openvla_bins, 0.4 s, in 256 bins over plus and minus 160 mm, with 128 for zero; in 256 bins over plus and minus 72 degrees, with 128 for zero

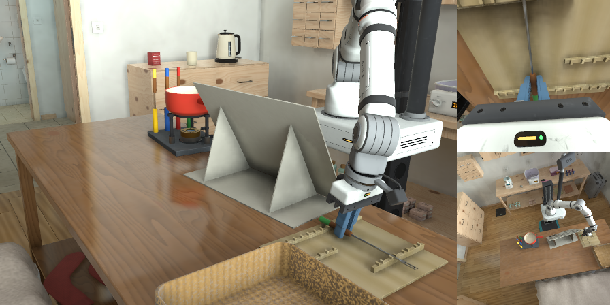R 239 161 895, -14 86 48, -83 16 -54, 12. Base. Camera 449, 1 -95 -31

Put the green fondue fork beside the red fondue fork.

128 125 127 128 128 128 0 128 128 128
